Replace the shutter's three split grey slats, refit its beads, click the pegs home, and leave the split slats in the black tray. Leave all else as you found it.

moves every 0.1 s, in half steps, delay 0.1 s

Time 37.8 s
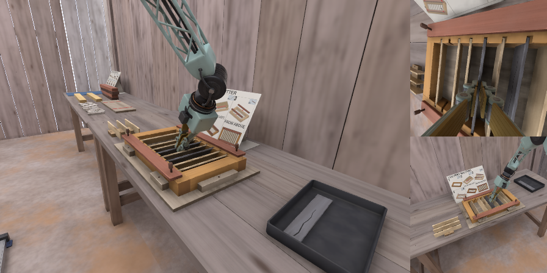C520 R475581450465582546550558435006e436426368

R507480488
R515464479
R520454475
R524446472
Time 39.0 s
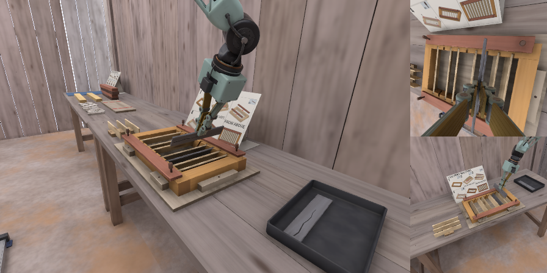C520 R501555425475591533557542429006e436412352

R591502426472498476500
R589502425472498476500
R588502427473498475500
R590504428473498475500
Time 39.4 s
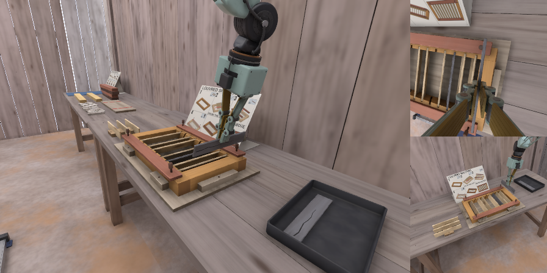C520 R522555408489598514563518424006e438413350

R590502428473498475500
R590502428472498476500
R590500428471498474500
R590502428471498474500
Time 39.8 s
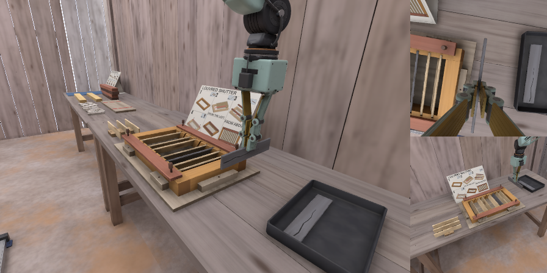C520 R538555394502600499565498424006e441418349

R590502428471498474500
R590502428473498475500
R590502428473498475500
R590502428471496474500
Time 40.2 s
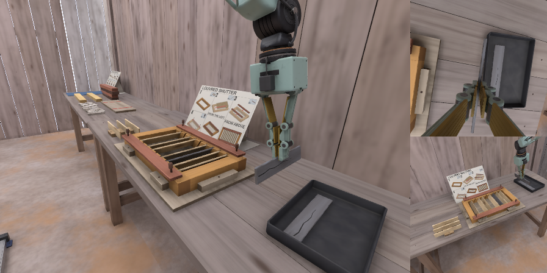C520 R557555378516597482564476427006e445424349

R590500428471496474500
R586510430473498475500
R583530435478498478500
R565542450484498484500
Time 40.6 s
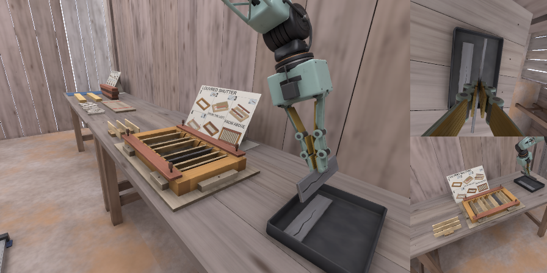C520 R574557364529590467560456434006e450434348

R540542468490498489500
R517528487
R507516497
hold
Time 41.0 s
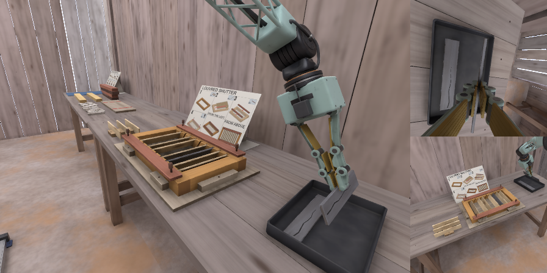C520 R580563359533587463559451436006e453440348

hold
R499500502
R499506502
R500518500
R500540500498500499500
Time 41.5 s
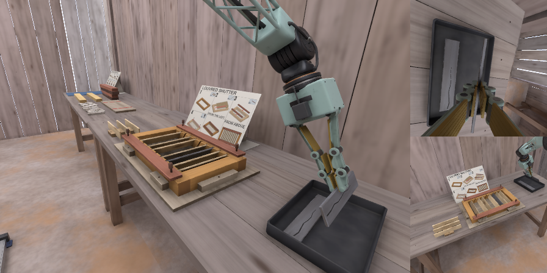C520 R580564359533587464559451436006e453441348

R500564500
R500570500
R498564499
R500548500
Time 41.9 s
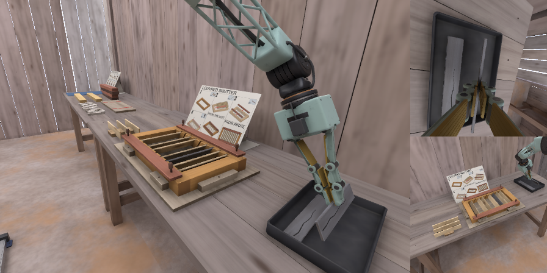C520 R580577359533587462559450436006e456449350

R500532500
R500520500502500501520
hold
hold
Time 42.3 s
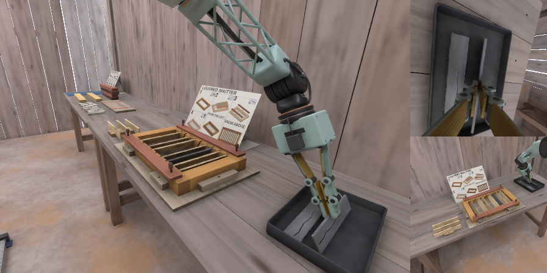C520 R580583359533587463559450436006e457452350

hold
hold
hold
hold
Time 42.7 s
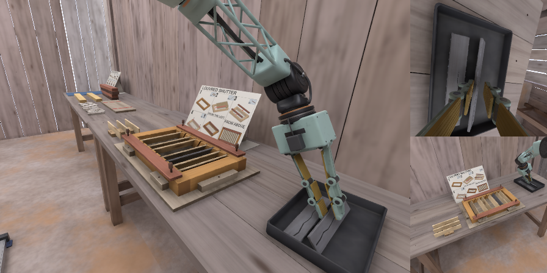C520 R580583359533587463559450436026e457452350

hold
R493486508
R486466515
R475434522
R466414529500500500500
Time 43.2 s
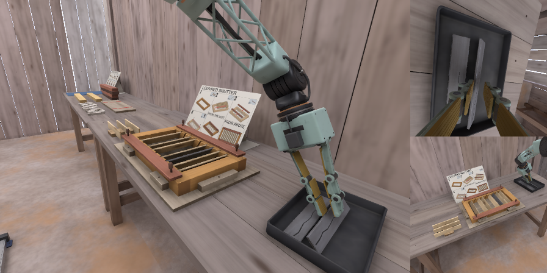C520 R578578361534587463559450436026e454445351

R456404534502500504500
R446410540507502509488
R432440552516502516500
R418468563523504523500
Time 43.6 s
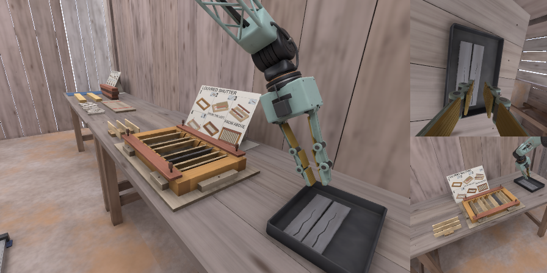C520 R568560369533588467560453435020e446427352

R412490566528504528500
R408500569532504533500
R410500570534504532500
R410502570534504532500
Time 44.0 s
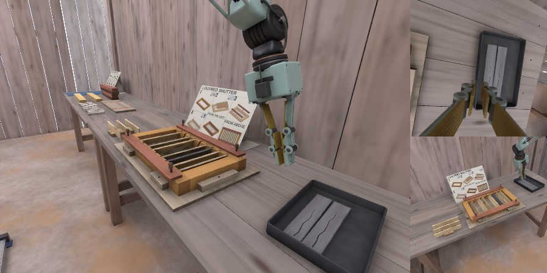C520 R549557383517597484564477427014e441419351

R409502571534504532500
R407502570536504533500
R408502569536502533500
R408500569536502533500
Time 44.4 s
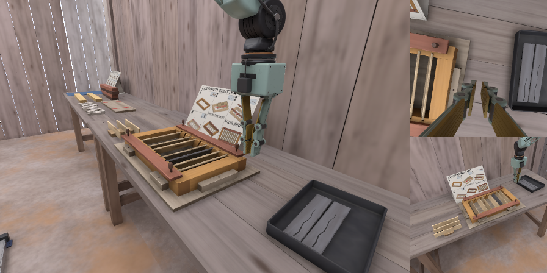C520 R530558398498600505564505423014e439414349

R410498570536502533500
R410500570536502533500
R410502570536502533500
R411508571534504532500
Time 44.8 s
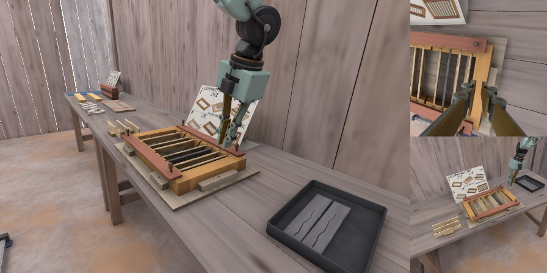C520 R511557413480594527559534427014e439413348

R416528566530502527500
R426552558526502523500
R445566542
R465566528509500508500
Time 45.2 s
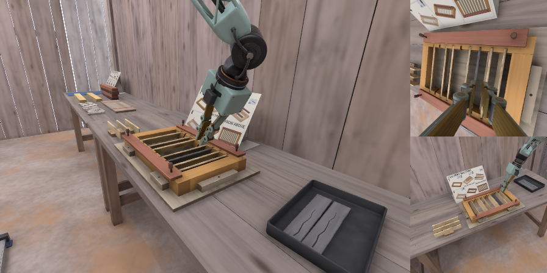C520 R495565426467584543551554433014e441419351

R479552520
R485542517
R486532515
R485530517
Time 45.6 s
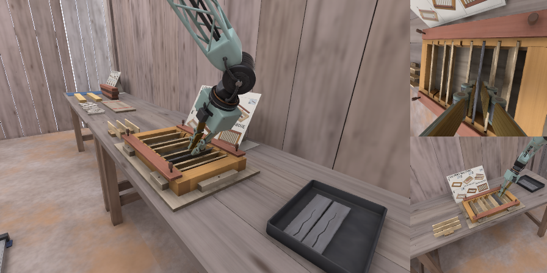C520 R490575430465582545550557435014e443425354

R486530515
R490526513
R494514506
hold
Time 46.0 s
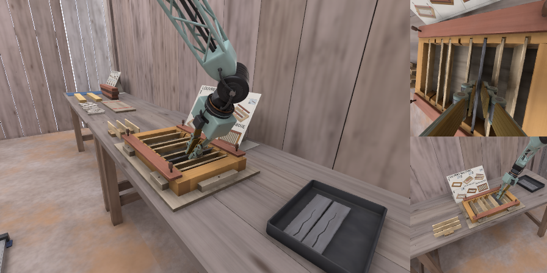C520 R488581433465582545550557435013e443428356

R500500500
hold
R500500500500500500486
hold
hold
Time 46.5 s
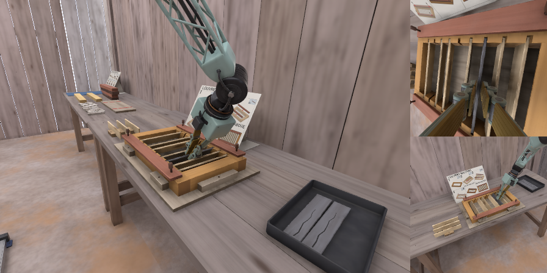C520 R488581433465582545550557435013e443428356

hold
hold
hold
R503498499
R507486492
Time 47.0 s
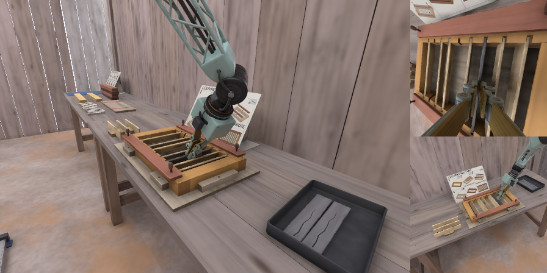C520 R488581433465582546550557435006e443428356

R512472484
R519458476
R521450473
R524442472
